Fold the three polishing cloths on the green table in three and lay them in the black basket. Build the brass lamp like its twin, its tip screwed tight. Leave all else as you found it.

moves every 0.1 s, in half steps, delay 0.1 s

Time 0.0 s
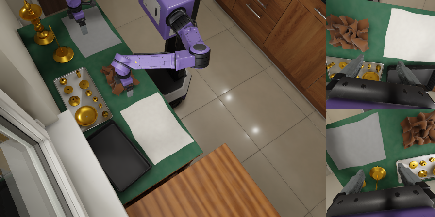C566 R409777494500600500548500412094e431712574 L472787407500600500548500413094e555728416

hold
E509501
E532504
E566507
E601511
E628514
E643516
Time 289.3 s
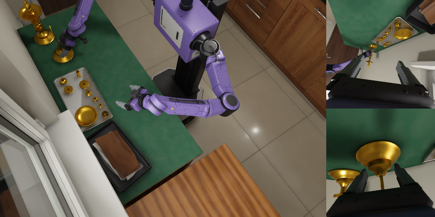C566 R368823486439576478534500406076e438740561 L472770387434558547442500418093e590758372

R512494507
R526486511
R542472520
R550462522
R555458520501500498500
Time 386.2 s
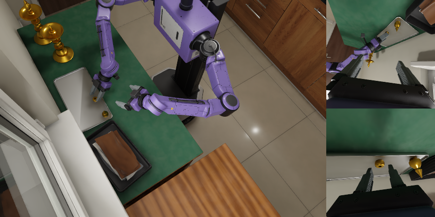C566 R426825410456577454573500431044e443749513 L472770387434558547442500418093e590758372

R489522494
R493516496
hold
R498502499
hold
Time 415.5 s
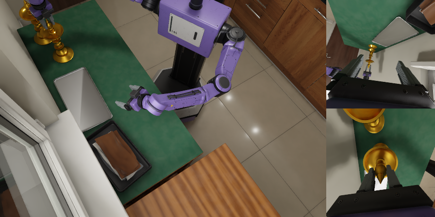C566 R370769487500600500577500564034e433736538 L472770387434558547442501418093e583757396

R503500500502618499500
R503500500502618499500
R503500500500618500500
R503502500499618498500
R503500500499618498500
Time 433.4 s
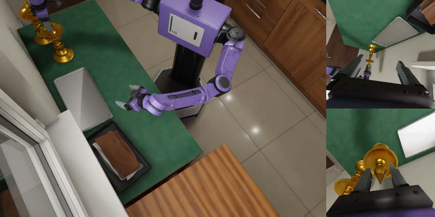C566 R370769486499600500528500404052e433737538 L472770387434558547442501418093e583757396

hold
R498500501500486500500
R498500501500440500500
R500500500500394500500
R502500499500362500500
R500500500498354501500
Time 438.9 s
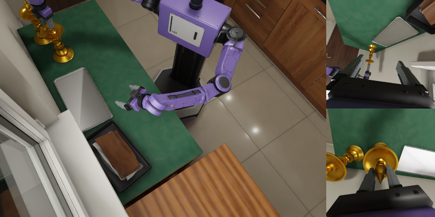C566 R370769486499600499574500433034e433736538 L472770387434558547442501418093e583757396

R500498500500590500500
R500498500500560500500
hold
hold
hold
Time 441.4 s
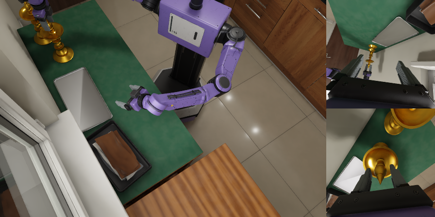C566 R370769487502600499500501600052e434732537 L472770387434558547442501418093e583757396

R500500500
hold
hold
hold
R500500500500500500492
hold
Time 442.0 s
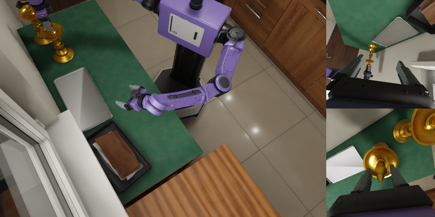C566 R370769487502600500473501596052e434731536 L472770387434558547442501418093e583757396

hold
R500500500500500500492
hold
R502500499500500500492
hold
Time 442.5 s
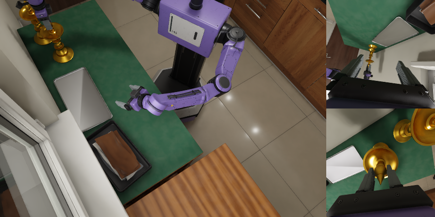C566 R370769487502600500472501596033e434731536 L472770387434558547442501418093e583757396

hold
hold
R503498500500500500492
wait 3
R503498500500510500500
R500498500500540500500
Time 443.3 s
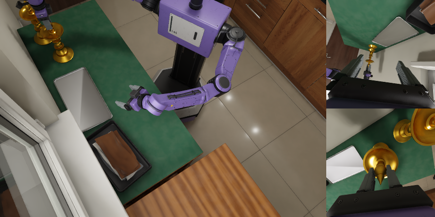C566 R370769487502600500472501596034e434731537 L472770387434558547442501418093e583757396

R500498500500572500500
R500498500500592500500
R500498500500598500500
R500498500500598500500
R500498500500598500500
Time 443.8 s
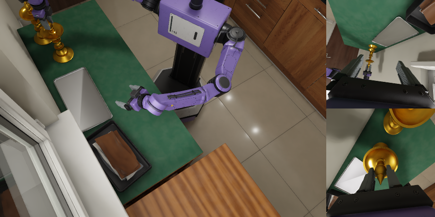C566 R370769487502600499521501598034e434732537 L472770387434558547442501418093e583757396

R500498500500598500500
R501498502500598500500
R501498502500598500500
R501498502502598499500
R500498500502598499500
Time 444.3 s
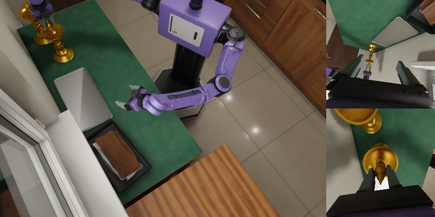C566 R370769487500600498582501557034e434734538 L472770387434558547442501418093e583757396

R502498499502598499500
R502498499500598500500
R502498499500598500500
R501498502500598500500
R501498502500598500500
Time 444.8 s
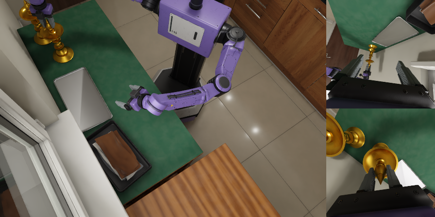C566 R370769487500600499599500486034e433735539 L472770387434558547442501418093e583757396

R501498502500598500500
R502498499500598500500
R502498499500598500500
R502498499500598500500
R502498499500588500500
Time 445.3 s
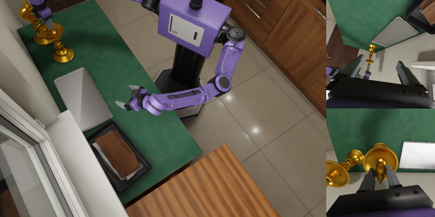C566 R370769487499600500563500423034e433736539 L472770387434558547442501418093e583757396

R500498500500558500500
R500498500500528500500
hold
hold
hold
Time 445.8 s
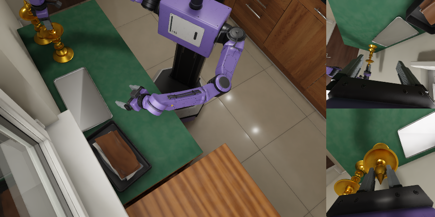C566 R370769487499600500527500404034e433736538 L472770387434558547442501418093e583757396

R500500500500500500518
hold
hold
hold
hold
R500500500500486500500
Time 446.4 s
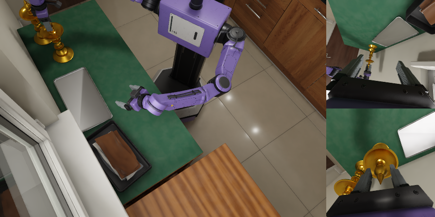C566 R370769487499600500527500404052e433736538 L472770387434558547442501418093e583757396

R500500500500440500500
R500498500500394500500
R502498499500362500500
R502498499498354501500
R500500500498352501500
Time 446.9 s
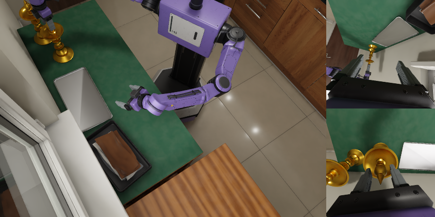C566 R370769486499600499578500437052e433736538 L472770387434558547442501418093e583757396

R501500502500352500500
R500500500500352500500
R500500500500352500500
R500500500500354500500
R502498499498354501500
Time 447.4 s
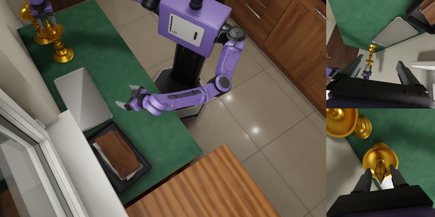C566 R370770487501600498590500543052e434734538 L472770387434558547442501418093e583757396

R502498499498352501500
R503500500498352501500
R501500502500352500500
R500498500500368500500
R498498501500412500500
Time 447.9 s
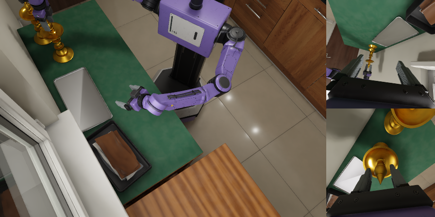C566 R370769487502600499500501600052e434732537 L472770387434558547442501418093e583757396

hold
R500500500
hold
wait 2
R502500499500500500492
hold
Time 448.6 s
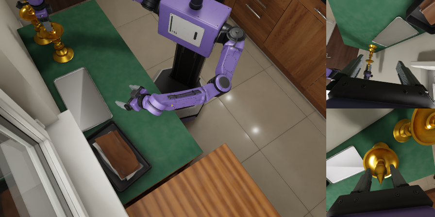C566 R370769486502600500473501596052e434731536 L472770387434558547442501418093e583757396

R501500502500500500492
hold
R500500500500500500492
hold
hold
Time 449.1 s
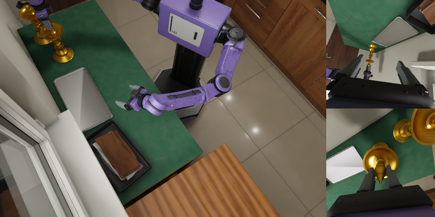C566 R370769487502600500473501596034e434731537 L472770387434558547442501418093e583757396

hold
R500498500500500500492
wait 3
R500498500500510500500
R500498500500540500500
R502498499500570500500
R502498499500590500500
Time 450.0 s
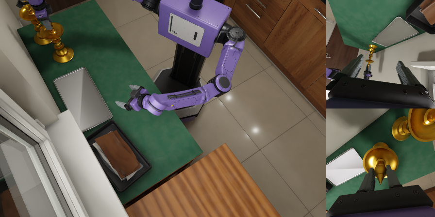C566 R370769487502600500486501599034e434731537 L472770387434558547442501418093e583757396

R500498500500596500500
R500498500500598500500
R500498500500598500500
R500498500501598502500
R500498500500598500500
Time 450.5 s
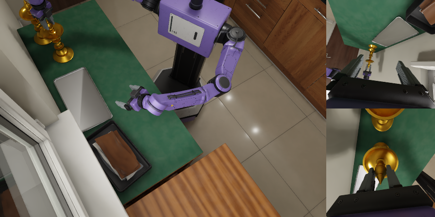C566 R370769486501600498555501583034e434732538 L472770387434558547442501418093e583757396

R500498500500600500500
R500498500500600500500
R500500500502598499500
R500500500502598499500
R502500499502598499500
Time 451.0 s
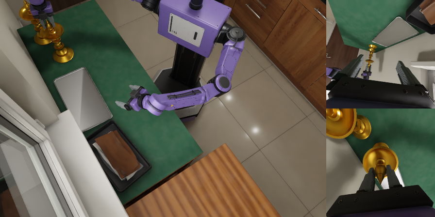C566 R370770486500600498597500523034e434734539 L472770387434558547442501418093e583757396

R502500499500598500500
R502500499500598500500
R500498500500598500500
R501498502500598500500
R501498502500598500500
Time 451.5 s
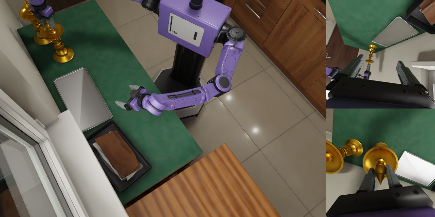C566 R370770486499600499587500451034e433735539 L472770387434558547442501418093e583757396

R501498502500598500500
R500498500500598500500
R500498500500588500500
R502498499500558500500
R502498499500528500500
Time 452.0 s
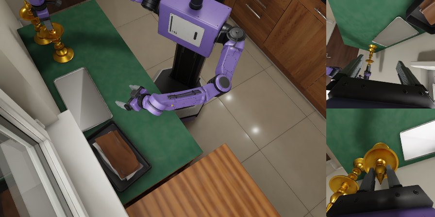C566 R370770487499600500533501406034e433736538 L472770387434558547442501418093e583757396

hold
hold
hold
R502498499500500500518
hold
hold
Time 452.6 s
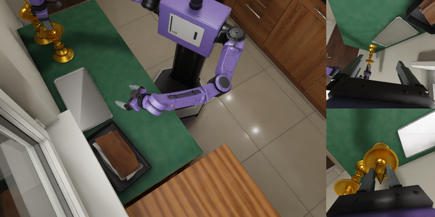C566 R370770486499600500527501404044e433736538 L472770387434558547442501418093e583757396

hold
hold
R500500503500486500500
R500500503500440500500
R500500500500394500500
R500500500500362500500
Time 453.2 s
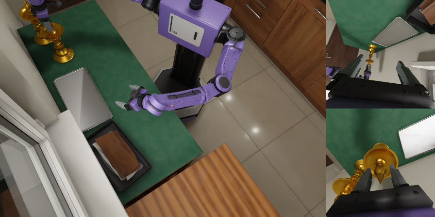C566 R370769487499600500537500407052e433736538 L472770387434558547442501418093e583757396

R500500497498354501500
R500500500498352501500
R500500500498352501500
R501498502500352500500
R503500500500354500500
